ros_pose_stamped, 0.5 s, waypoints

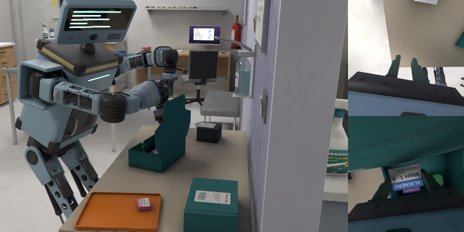R 493 53 123, 31 -2 -95, -5 -100 0, 74. L 335 400 214, -1 0 -100, 0 -100 0, 28. Base. Camera 1147 -1440 672, -38 88 -28, 92 39 1
right_pose: {position: {x: 0.4926, y: 0.0526, z: 0.1232}, orientation: {x: 0.987, y: -0.023, z: 0.157, w: 0.006}}
right_gripper: {position: 0.0737}
left_pose: {position: {x: 0.3351, y: 0.4004, z: 0.2139}, orientation: {x: -1.000, y: -0.001, z: 0.005, w: 0.001}}
left_gripper: {position: 0.0285}
base: {forward: 0.0000, left: 0.0000, turn_left: 0.000}

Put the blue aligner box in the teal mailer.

right_pose: {position: {x: 0.4922, y: 0.0527, z: 0.0452}, orientation: {x: 0.987, y: -0.023, z: 0.157, w: 0.006}}
right_gripper: {position: 0.0720}
left_pose: {position: {x: 0.3351, y: 0.4003, z: 0.2140}, orientation: {x: -1.000, y: -0.001, z: 0.005, w: 0.001}}
